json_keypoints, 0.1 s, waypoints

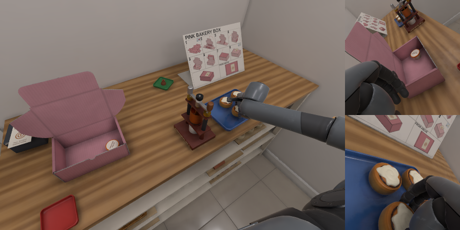R 570 -504 890, -5 -10 -99, 88 -48 0, 55, tips 17 9 124, 27 81 125, 6 81 124, -13 40 63. L 497 439 1077, 0 1 -100, -36 93 1, 32, tips 16 -22 123, 26 -71 124, 6 -70 125, -15 -71 121. Base. Head -17 47. Camera 127 -23 1464, 65 -19 -73, -29 -96 0
{"right": {"points": [576.1, -492.4, 1009.6, 536.4, -486.5, 890.4, 602.6, -522.4, 890.4], "thumb": [16.8, 9.5, 123.7], "index": [26.7, 81.1, 124.6], "middle": [5.6, 81.4, 124.5], "ring": [-13.2, 40.3, 62.9]}, "left": {"points": [496.8, 437.5, 1196.9, 487.9, 462.7, 1077.1, 506.5, 414.5, 1076.7], "thumb": [16.4, -22.3, 123.4], "index": [25.7, -70.6, 124.3], "middle": [5.6, -70.3, 124.5], "ring": [-14.7, -71.1, 120.8]}, "base": [0.0, 0.0, 0.000], "head": [-0.290, 0.824]}

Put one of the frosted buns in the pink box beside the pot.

{"right": {"points": [576.1, -491.4, 1056.5, 537.6, -485.6, 937.2, 601.3, -521.3, 937.3], "thumb": [16.8, 11.3, 123.8], "index": [26.8, 80.0, 124.5], "middle": [5.6, 81.5, 124.4], "ring": [-13.1, 40.3, 63.6]}, "left": {"points": [496.8, 438.0, 1196.6, 487.8, 462.8, 1076.8, 506.0, 414.8, 1076.5], "thumb": [16.3, -22.1, 123.4], "index": [25.3, -69.3, 124.2], "middle": [5.6, -70.0, 124.4], "ring": [-14.8, -71.1, 120.8]}, "head": [-0.289, 0.824]}
